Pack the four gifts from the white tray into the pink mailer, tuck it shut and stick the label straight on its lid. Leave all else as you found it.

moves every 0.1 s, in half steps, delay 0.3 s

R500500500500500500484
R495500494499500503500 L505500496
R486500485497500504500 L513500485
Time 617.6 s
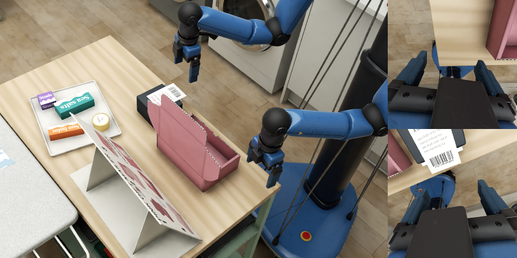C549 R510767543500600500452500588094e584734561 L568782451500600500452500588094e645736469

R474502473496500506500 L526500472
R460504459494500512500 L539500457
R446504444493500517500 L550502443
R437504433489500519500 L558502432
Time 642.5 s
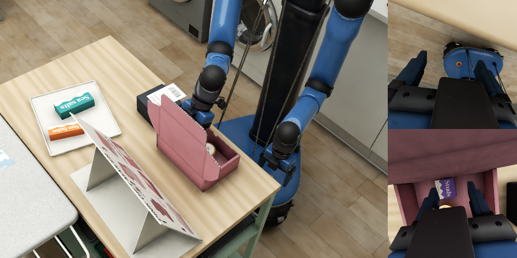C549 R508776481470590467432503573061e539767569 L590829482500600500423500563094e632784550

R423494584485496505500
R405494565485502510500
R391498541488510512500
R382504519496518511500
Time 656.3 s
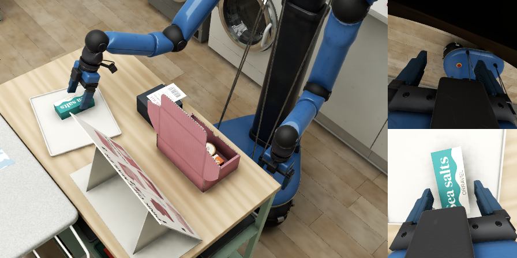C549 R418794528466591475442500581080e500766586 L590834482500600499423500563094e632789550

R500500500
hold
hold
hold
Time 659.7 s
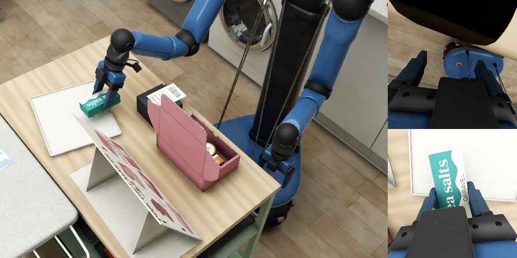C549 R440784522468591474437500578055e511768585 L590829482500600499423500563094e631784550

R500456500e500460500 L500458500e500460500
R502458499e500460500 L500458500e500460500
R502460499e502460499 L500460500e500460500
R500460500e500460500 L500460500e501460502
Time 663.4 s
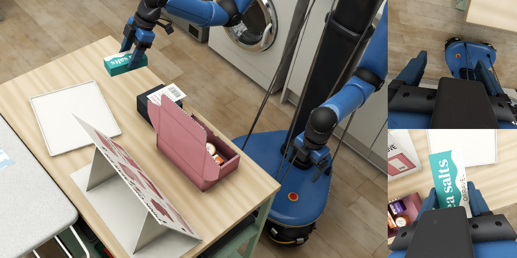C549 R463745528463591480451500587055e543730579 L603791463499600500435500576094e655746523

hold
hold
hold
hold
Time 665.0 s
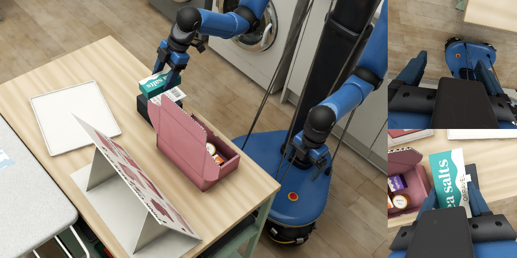C549 R495761517468593482441495581055e564739581 L603790463500600499435500576094e655746523

R544540426492494502500
R533534435492494502500
R522524449494496501500
R514516469496498500500
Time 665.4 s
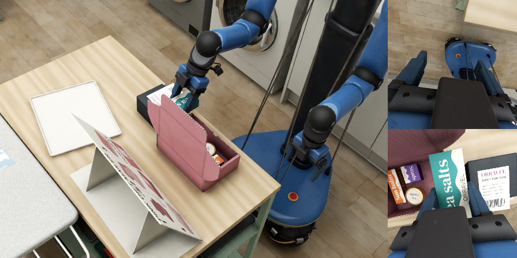C549 R508771500468592477437497577055e569739578 L603790463500600499435500576094e655746523

R507506486
hold
R500496500
hold
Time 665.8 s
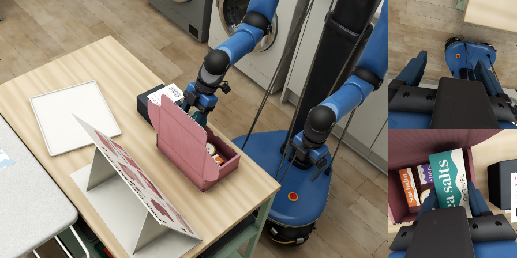C549 R513777490468591473435500576055e569738575 L603790463500600500435500576094e655746523

R500500500
R500512500
R499530498
R498546496498498501500
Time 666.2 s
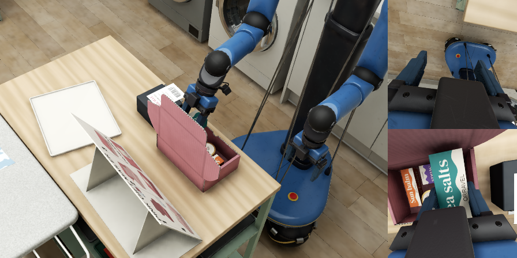C549 R513777490468591473435500576055e569738575 L603790463500600500435500576094e655746523

R498556496
R499558498
R499552498
R499536498
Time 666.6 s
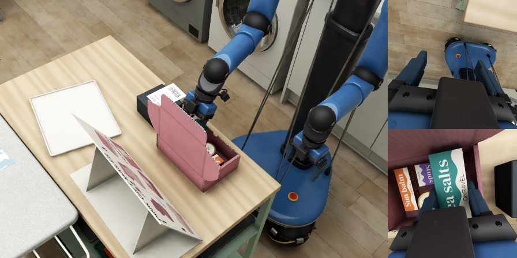C549 R512787489468591472434500575055e570739576 L603790463500600500435500576094e655746523

R500522500500500500510
R500512500500500500505
hold
R501500502
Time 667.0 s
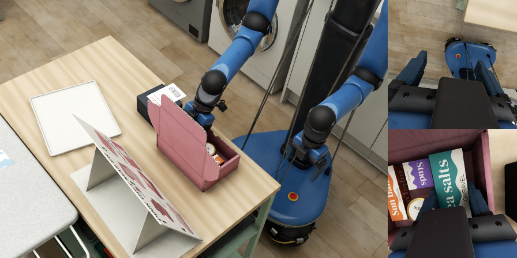C549 R512796489468591472434500575055e569738575 L603790463500600500435500576094e655746523

hold
hold
hold
hold
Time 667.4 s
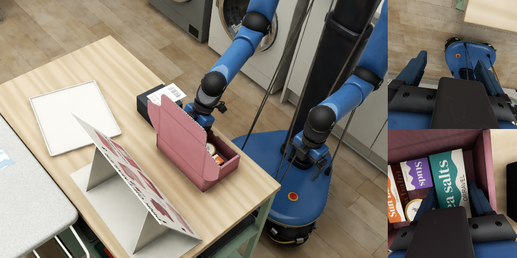C549 R512797489468591472434500575060e569738575 L603790463500600499435500576094e655746523

hold
R500484500 L491494495503492505460
R501466502 L480486492508484512460
R501446502 L466476485513474518460
R499430503502498499470 L454470478518464523460
R496412506502488499500 L444462471523460525460
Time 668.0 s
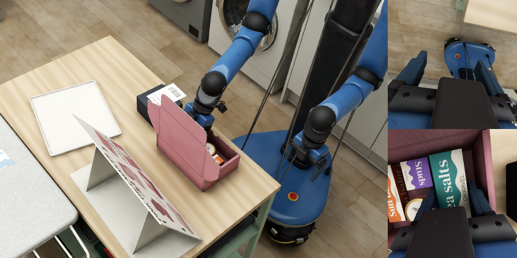C549 R512794489468590472434500575060e569739576 L601789463497600501432497573093e654745521

R494400512504478498500 L439458469527460525473
R487398515505464497500 L436454469530460521500
R479404517505454497500 L435452467533460518500
R474418515503450496500 L433448468537462513500
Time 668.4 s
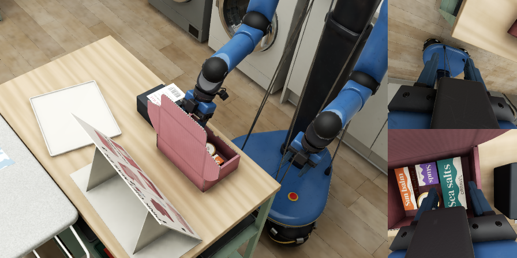C549 R512777490470591471429500571059e568738575 L591782457478597513417474550036e648744512

R470428512501448497500 L430446469541464511500
R468440511497448499500 L427444473542468509500
R467450509496448500500 L426442475546470507500
R464460508495448498500 L424440481546472504500
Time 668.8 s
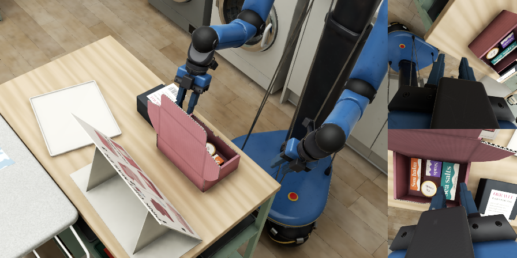C549 R507757494483592465409500542030e560735572 L576771450460587528412455513030e639739497

R463468507493448499500 L421440487547474500500
R461478503491450500500 L420440494549476496500
R459488502491450500500 L420442499551478495500
R459496502491448500500 L420442500550480494500
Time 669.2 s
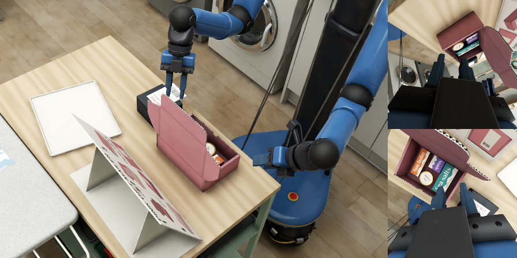C549 R499747495500591458400501503030e549729570 L559758445449572546414454477030e630730482

R462502498493448499500 L423444501549482492500
R463510498495452498500 L426448502548482490500
R465518497496456500500 L435454502546484489500
R474518497498464501500 L450466502536488492500
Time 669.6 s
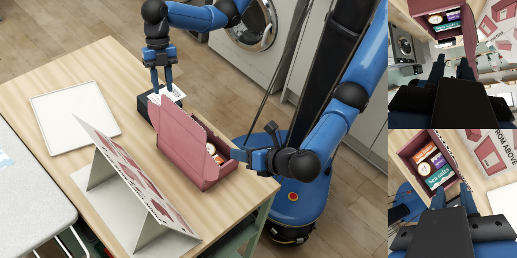C549 R490745496518588455407501464030e537720568 L541745445443553563419473448030e619718472

R484512499501476502500 L469478499524492495500
R494506501 L487488500
L498494501
R503498501500500500500 L501498502500500500500
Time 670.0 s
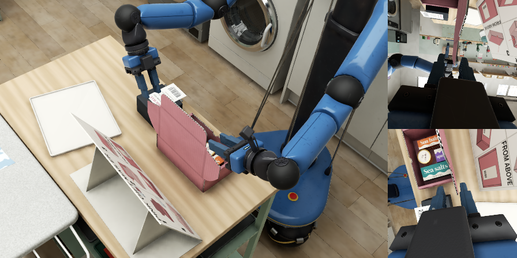C549 R484748495532586461423501437030e528710564 L527737445439536571424498435030e612707466

hold
hold
hold
hold
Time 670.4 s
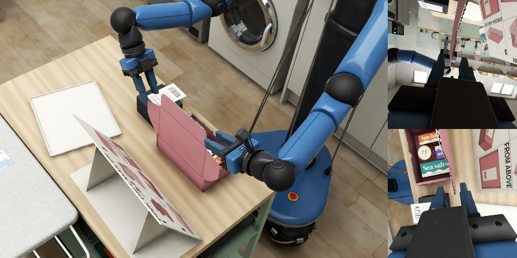C549 R483749495533586462424500435030e528709564 L526735445439534571424500435030e611707466

R500500500
R500500500
hold
hold
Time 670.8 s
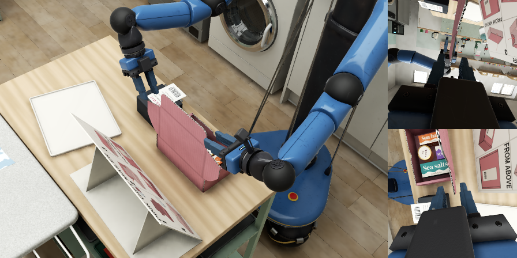C549 R483749495533586462424501435030e528709564 L526736445439534571424500435030e611707466

R503508496 L495504509
R507518492499498503500 L488510517500498500500
R512528488 L481512525
R514532487 L476512529
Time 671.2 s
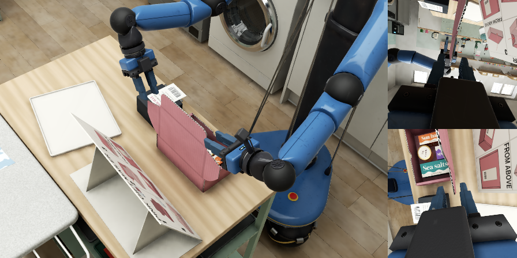C549 R483749495533586462424500435030e528709563 L526736445439534571424500435030e611707466

R512526488 L479512526
R509518491500500500470 L484510519500500500470
R505510496 L491504509
R501504497 L497500504
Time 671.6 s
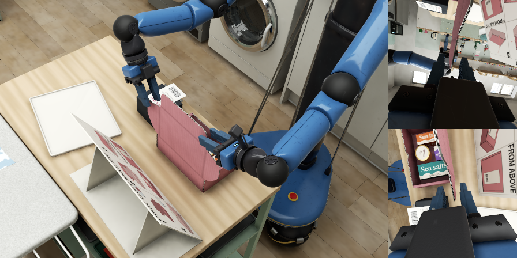C549 R486756492533587462425500434030e530711563 L522738451438534571425500434030e609709470

hold
hold
hold
hold
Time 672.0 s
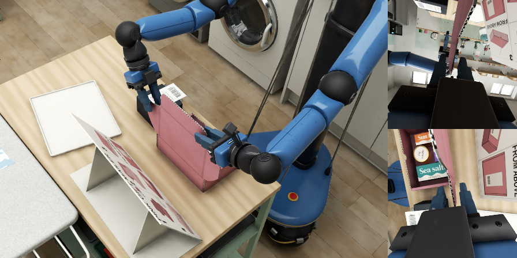C549 R486758491533587462425500434014e530711562 L520739452438534571425500434010e609710470

hold
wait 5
L504498505494500510500
L508500507483500519500
L511500510474500530500
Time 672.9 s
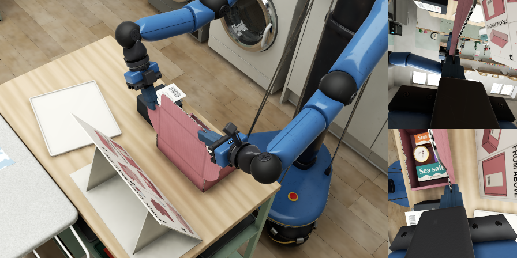C549 R486758491533587462425500434002e530711562 L520739452438534571425500434002e609710471

L514502511467502538500
R501498502 L514506511462502545500
L514508511458502551500
L514512511455502555500
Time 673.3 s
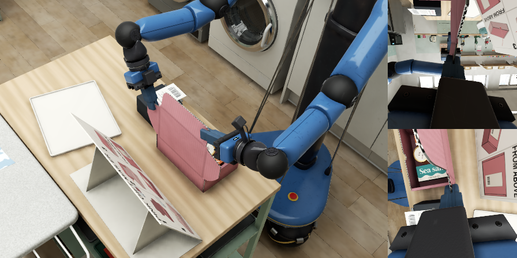C549 R486758491532587462425499434002e530711562 L522740454431533564428472437002e615720477

L514514511453502556500
L511516510453500556500
L511518508453502556500
L508520507453502554500
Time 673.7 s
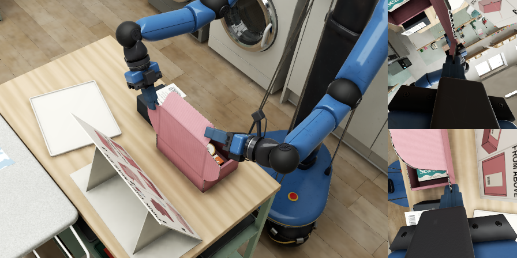C549 R487758491532587462425499434002e530711562 L525742457419524554448428455002e624730486

L507522505453502554500
L504520503454502553500
L501520502458500547500
L500516500464500540500
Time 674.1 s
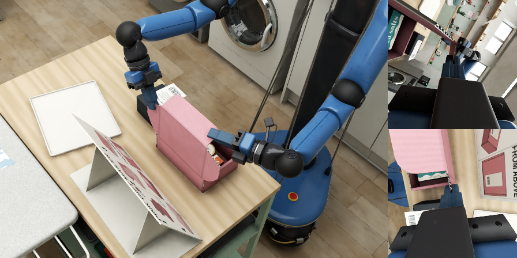C549 R487758491532587462425499434002e530711562 L527746458413507549485402487002e629734491

L500514500468500535500
L500510500475500527500
L500506500484500517528
L500504500491500509500
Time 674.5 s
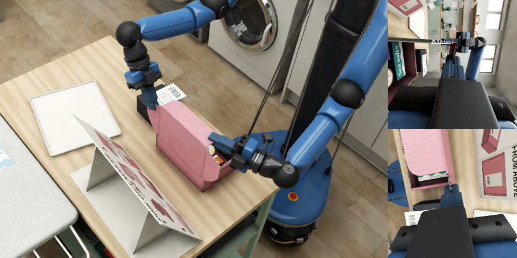C549 R486758491532587462425499434002e530711562 L527750458413492549518403515002e627732489

hold
hold
hold
hold
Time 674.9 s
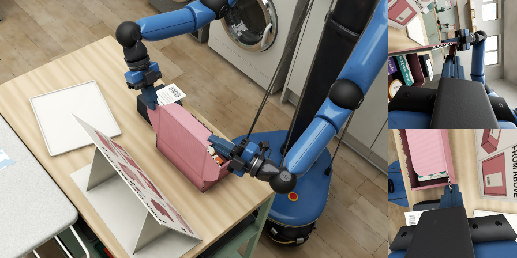C549 R486758491532587462425499434002e530711562 L526751458414488549526406522013e625731487

hold
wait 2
L514502493
L532504483498502501500
L551504471494504501500
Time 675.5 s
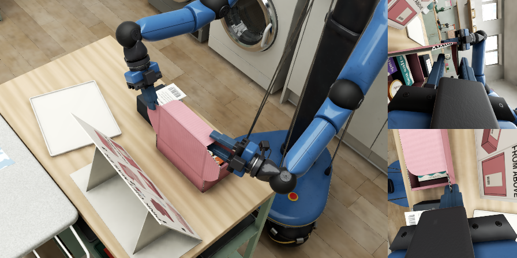C549 R486758491532587462425499434002e530711562 L526751458414488549526406522031e625731487

L561502464489506501500
L549494472474514501500
L530486484460522499500
L514480491453526500500
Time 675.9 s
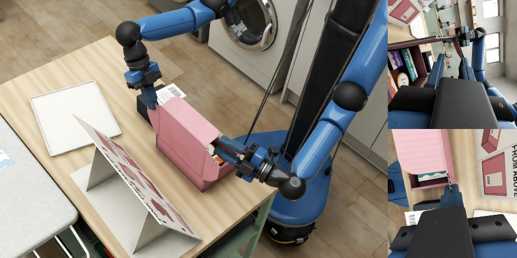C549 R486758491532587462425499434002e530711562 L536752452415490552526407526030e629731484

L506480495453528500500
L502480495453528498500
L498480492451526499500
L497480490452526501500
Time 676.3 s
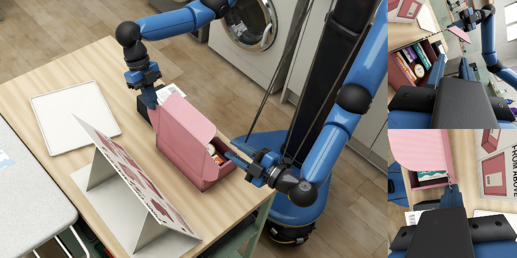C549 R486758491532587462425499434002e530711562 L541749450426510567534420549030e626725476

L497482488453524500500
L493484486453524498500
L489486485453524498500
L488490484453524498500
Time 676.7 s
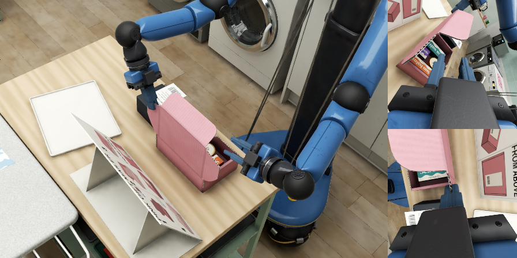C549 R486758491532587462425499434002e530711562 L540745447440537571545442568030e620719471

L487494482453524498500
L484500481451524499500
L484508481451524499500
L485518483455524499500
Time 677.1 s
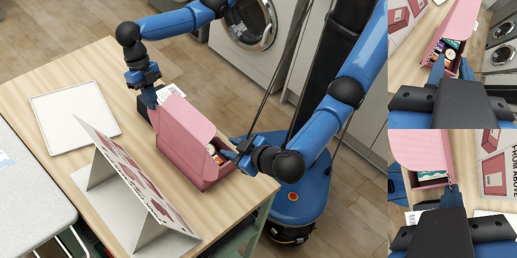C549 R486758491532587462425499434002e530711562 L537743444454562563558468575030e614712469

L486522485457522498500
L488520488466516499500
L492516493479512499500
L498510496488506499500
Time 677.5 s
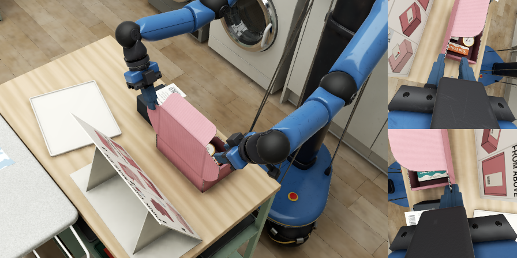C549 R486758491532587462425499434002e530711562 L533747439464582544572494569030e608710472

hold
hold
hold
L495506504
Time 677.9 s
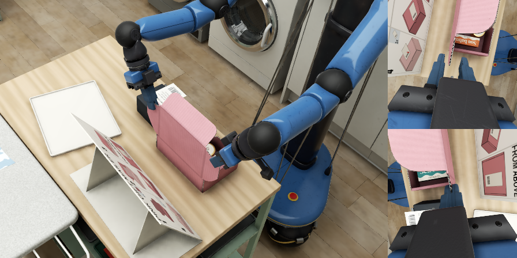C549 R486758491532587462425499434002e530711562 L532749438467587537575500566030e607710473

L490516507503500501500
L485526511
L485530514
L489526514
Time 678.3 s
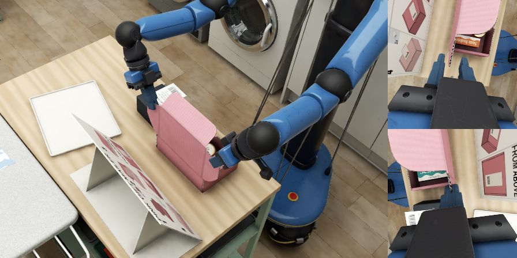C549 R486758491532587462425499434002e530711562 L531751439467586538575500566030e606710473

L494520510500500500470
L497510504
L499502503
L501500502
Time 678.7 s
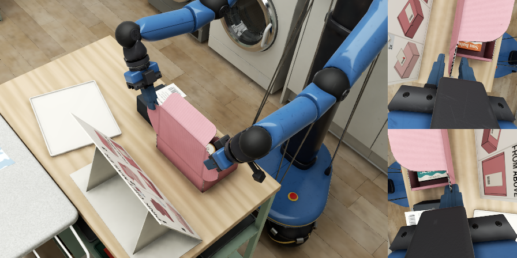C549 R486758491532587462425499434002e530711562 L528757442467586538575499566030e605710475

hold
hold
hold
hold
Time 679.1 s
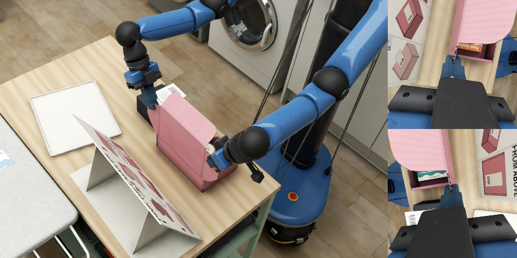C549 R486758491533587462425500434002e530711562 L528757442467586538575500566002e605711475

hold
R503498501500510500500 L503498501500492500500
R505498502500522500500 L505498502500480500500
R509498505500534500500 L508498507500466500500
R510498506500546500500 L509498509500454500500
R512498507500554500500 L509498514500444500500
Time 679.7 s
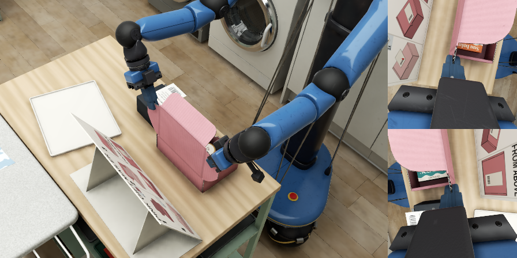C549 R487758491531587461421500439002e532714564 L528757442465586537572500569002e607714477

R514500507500560500500 L507500514502440499500
R515500504500564500500 L505500515502436499500
R514500502500566500500 L503500516501434497500
R515500499500568500500 L502500517501434497500
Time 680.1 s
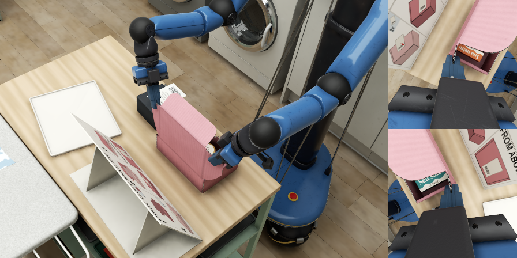C549 R489758492514587452404500471002e543726570 L530757444454586521541500591002e615726486

R516500497500568500500 L500500518502434499500
R515500495500564500500 L499500516502436499500
R513500494499560498500 L496500515502440499500
R510500493499554498500 L495500513502446499500
